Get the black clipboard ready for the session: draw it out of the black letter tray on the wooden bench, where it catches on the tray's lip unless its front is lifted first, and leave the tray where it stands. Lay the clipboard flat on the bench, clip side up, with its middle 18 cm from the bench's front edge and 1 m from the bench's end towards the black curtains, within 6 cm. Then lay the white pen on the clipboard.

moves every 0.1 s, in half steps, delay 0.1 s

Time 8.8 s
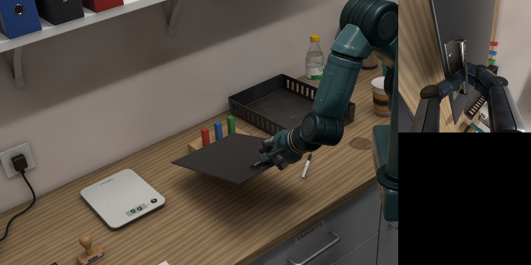C531 R523681517457567560461426554000t500497620i510506623m490506623e575593500

R505566496492500497500
R509558494
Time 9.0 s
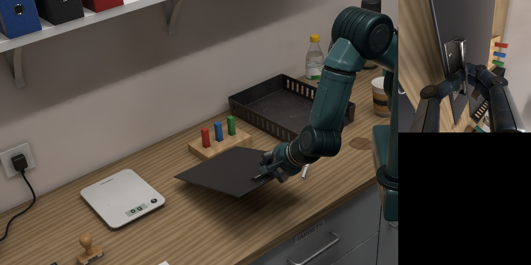C531 R523689516458570558460428557000t500497620i510506623m490506623e570597498

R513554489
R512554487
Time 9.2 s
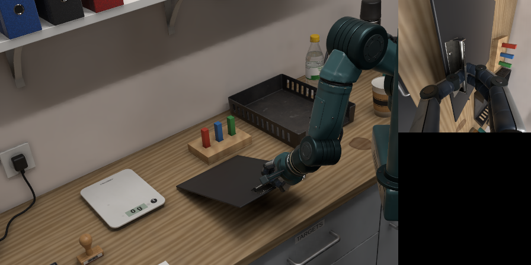C531 R523695515459570558459429557000t500496620i510506623m490506623e567601496

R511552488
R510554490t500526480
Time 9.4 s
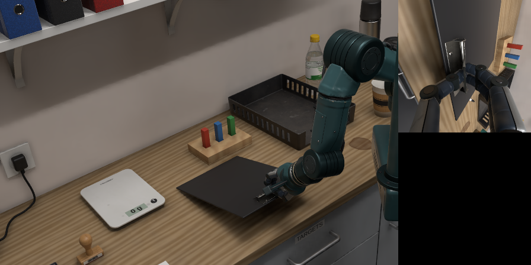C531 R524702514458570558460429557000t500496620i510505623m490506623e565606492

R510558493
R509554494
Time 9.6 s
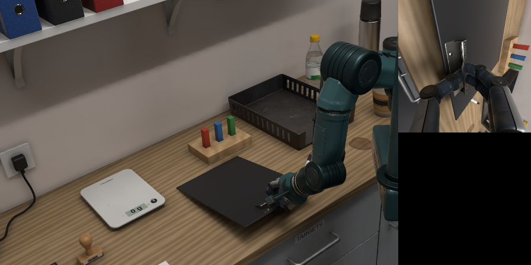C531 R525708513458570558460428557000t500495620i510505623m490505623e563611490

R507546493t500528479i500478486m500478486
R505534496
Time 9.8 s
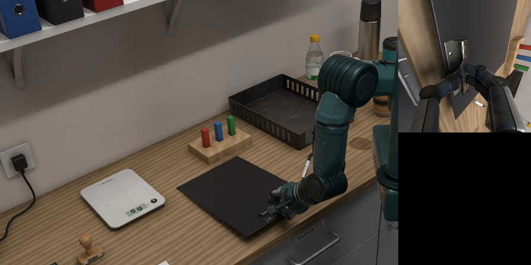C531 R526714512458570558460428557000t500494621i510504622m490505622e562617487

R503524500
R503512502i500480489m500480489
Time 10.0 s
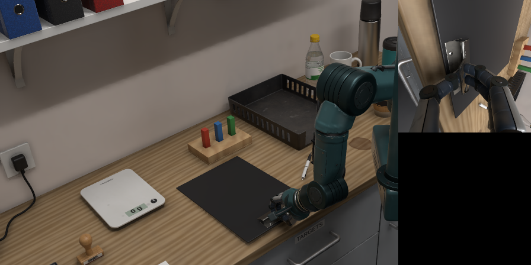C531 R526717511458570558460428557000t500494621i510504621m490504621e561621486

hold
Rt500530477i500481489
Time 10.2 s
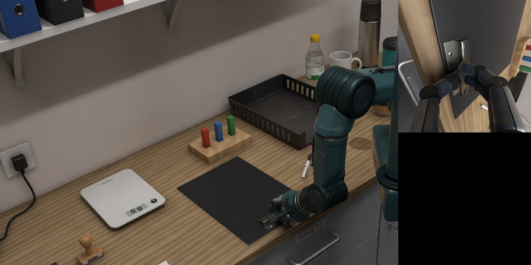C531 R526718511458570558460428557000t500494621i510504621m490504621e560622486

R503498500498500499500
hold
Rt500524483i500485492m500485492
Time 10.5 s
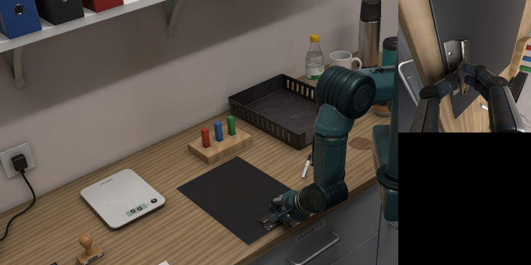C531 R526718511458570558459429557000t500494621i510504622m490504622e560622486

R502498501t500509496i500495498m500495498
R500496503t500499500i500501500m500501500
Rt500498500i500502500m500502500
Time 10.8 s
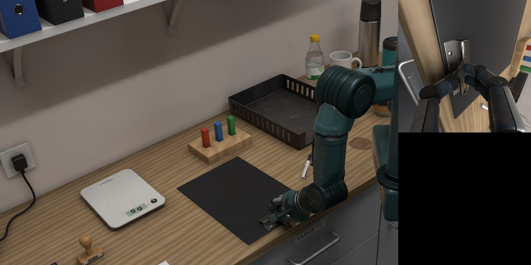C531 R526718511459570558459429557000t500493622i510504622m490504622e560622486

R503494502t500498499i500503500m500503500
R510490493t500497499i500504500m500504500
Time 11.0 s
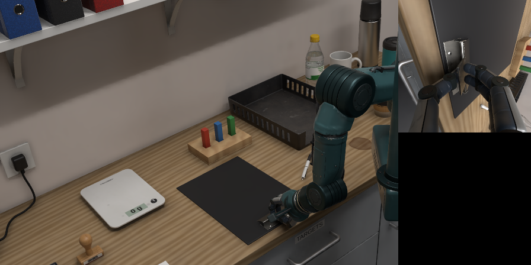C531 R526718511459570558459429557000t500491622i510505622m490505622e560622486

R518484481t500497499i500505500m500505500
R523474477497496498500t500492500i500509501m500509501
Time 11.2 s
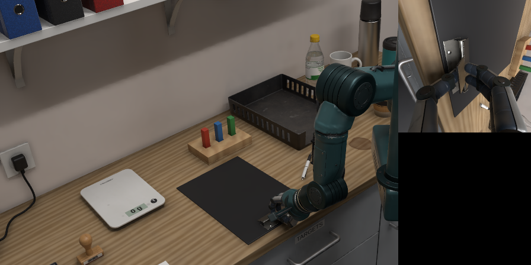C531 R527717511459571558459429557004t500488622i510507622m490507622e561621486

R526464481493494493500i500509501m500508501
R524450497490490486500t500495500m500506501
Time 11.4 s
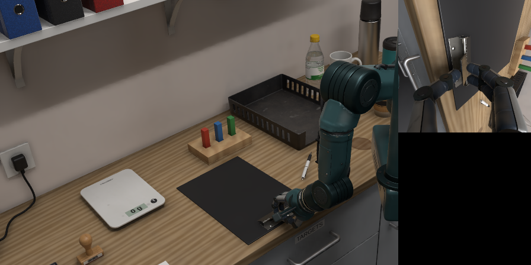C531 R529715508458571556458430558011t500486622i510511622m490511622e563618484

R520442514486484482500m500504501
R518454533480480483500
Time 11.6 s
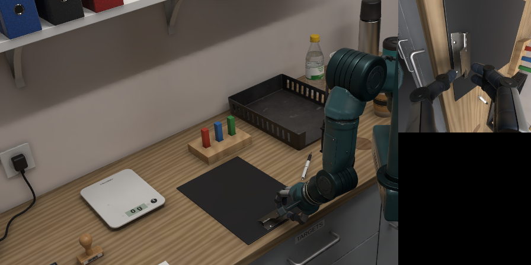C531 R531709507460575552452434558020t500481622i510516623m490515623e566611486

R520470548478478487500
R521482557475480490500t500500501
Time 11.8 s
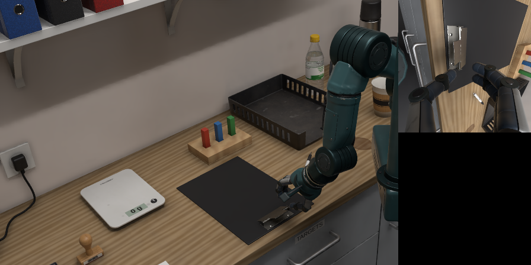C531 R533704510461582543444442559022t500481622i510517623m490517623e569603495

R521490560474480491500
R523494561474480491500
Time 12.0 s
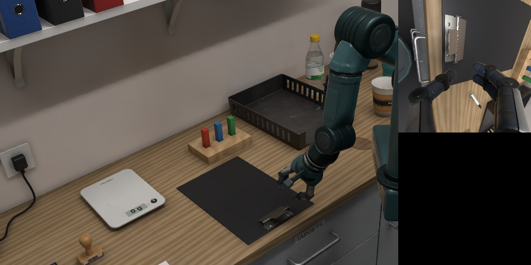C531 R535702516462587532437450559022t500481622i510517623m490518623e574598505

R523496563475478490500
R524496569477478488500
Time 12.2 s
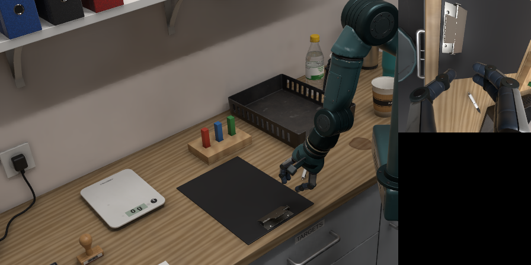C531 R538702522462590521431458559022t500481622i510517623m490518623e579597516

R527496579479478485500
R529500587482478480500
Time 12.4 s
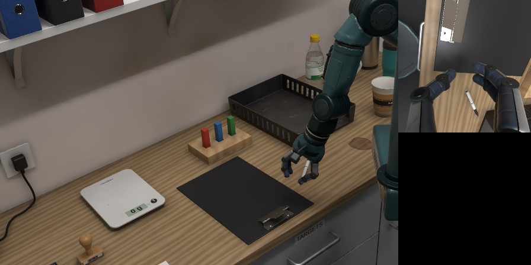C531 R540701529465593509424466556022t500481623i510517623m490518623e585596525

R528504591489478477500
R528506591495480477500
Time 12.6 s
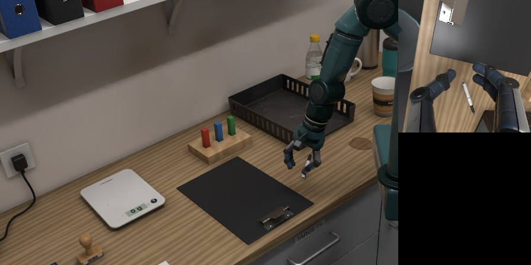C531 R544701539472596500418476551022t500481623i510517623m490518623e586596534

R530506588500484476500
R532508582506486475500
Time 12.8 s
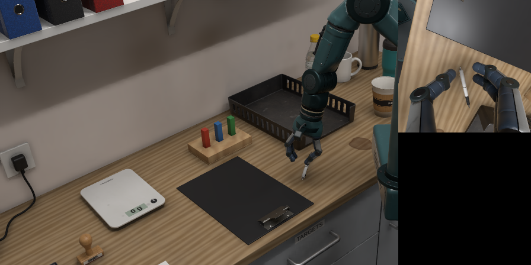C531 R547702549480598495412484545022t500481623i510517623m490518623e584595542

R530508575509488477500
R523506558510490483500
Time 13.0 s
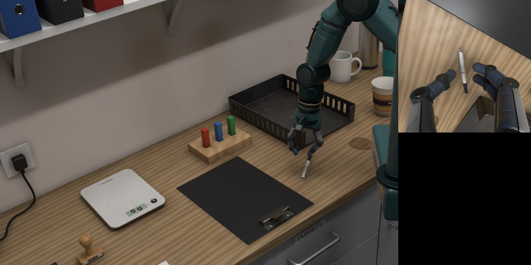C531 R551703559490599495408493539022t500481623i510517623m490518623e581596547

R515504538508494489500
R506502516505498493500
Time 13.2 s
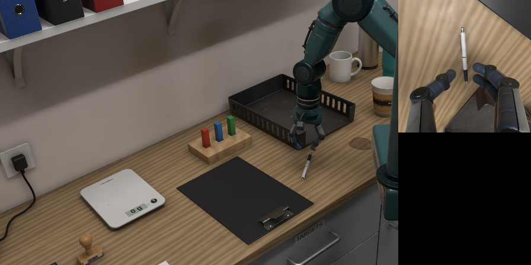C531 R554704566497600498407498535022t500481623i510517623m490518623e580597550

hold
hold
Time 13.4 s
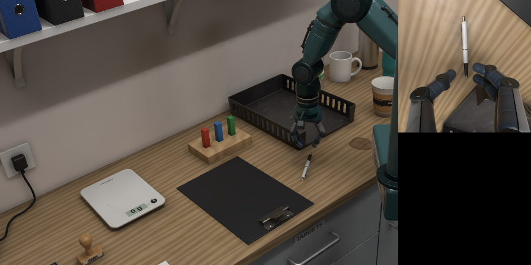C531 R554704568500600499406500534022t500481623i510517623m490518623e580598551

hold
R501512498
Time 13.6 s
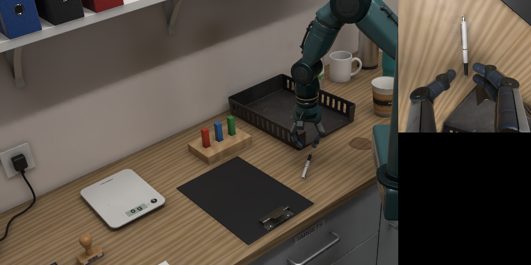C531 R554704568500600500406500535022t500481623i510517623m490518623e580598550

R500528497
R500546497
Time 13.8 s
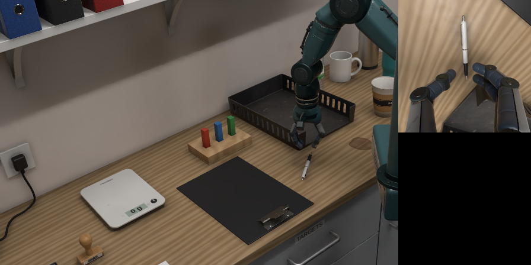C531 R554705568500600500406500535022t500481623i510517623m490518623e579599551

R500556497
R500554497502500501500
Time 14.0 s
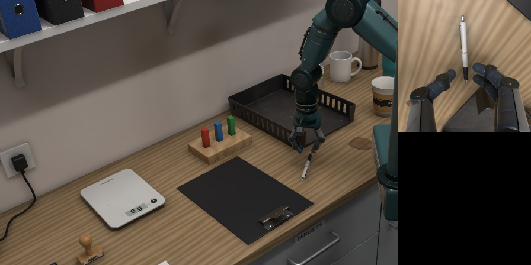C531 R554710568500600500406500535022t500481623i510517623m490518623e576603552

R501544498
R501532498
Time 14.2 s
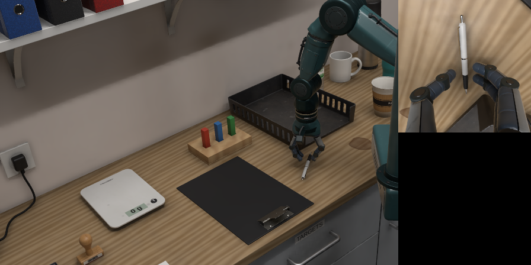C531 R554717568500600500406500535022t500481623i510517623m490518623e574607554

R502522497
R502510497
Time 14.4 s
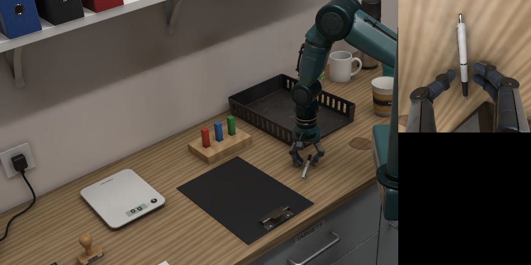C531 R554721568500600500406500535022t500481623i510517623m490518623e572610555

Rt500505500i500497500m500496500
Ri500496500m500495500
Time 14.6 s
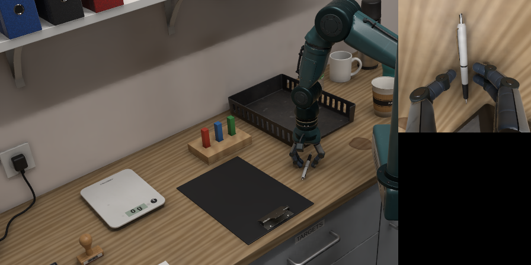C531 R554721568500600500406500535022t500481622i510517623m490518623e572611555

Rt500505500
Rt500506500i500496501m500495500
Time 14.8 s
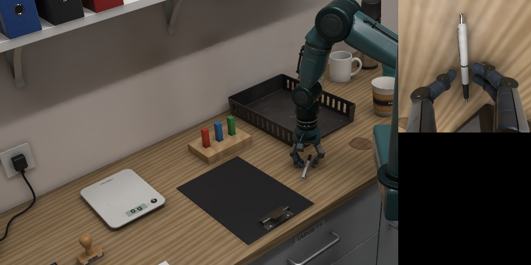C531 R554721568500600500406500535019t500482622i510515623m490516623e572611555

Ri500496501m500495500
Rt500506500i500495500m500495500
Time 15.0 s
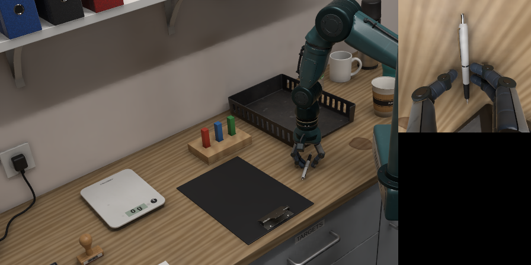C531 R554721568500600500406500535016t500483623i510514623m490513623e572611555

Rt500506500i500494500m500495500
Rt500507500i500494500m500495500
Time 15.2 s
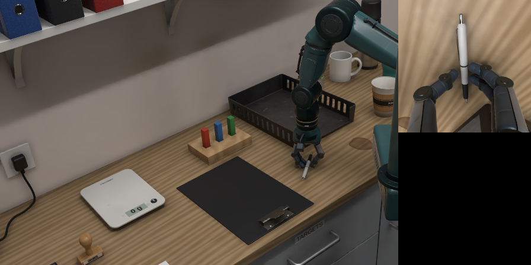C531 R554721568500600500406500535011t500485623i510511624m490510623e572611555

Rt500507499i500494500m500495500
Rt500503498i500498499m500499499
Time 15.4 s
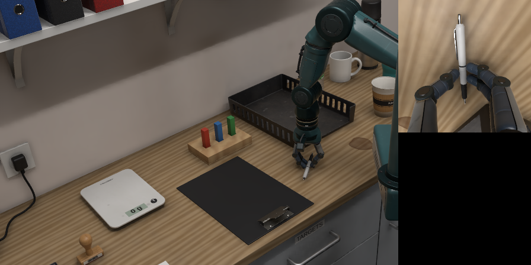C531 R554721568501600500406501535008t500486623i510508624m490508623e572611555

Rt500507497i500497498m500497498
Rt500509497i500496498m500496498
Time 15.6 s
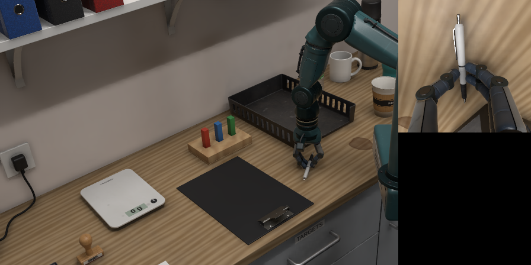C531 R554721568501600500406501535006t500486623i510507624m490507624e572611555

Rt500509497
Rm500497499
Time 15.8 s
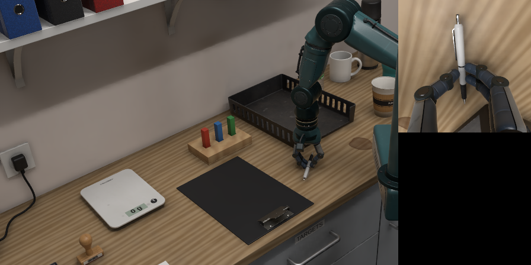C531 R554721568501600500406501535006t500486622i510507623m490507623e572611555

hold
hold
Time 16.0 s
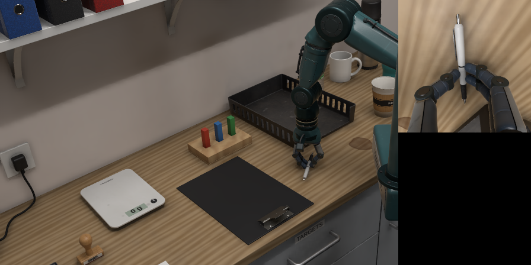C531 R554721568500600500406500535005t500487622i510507623m490507623e572611555

R500492500
R500478500
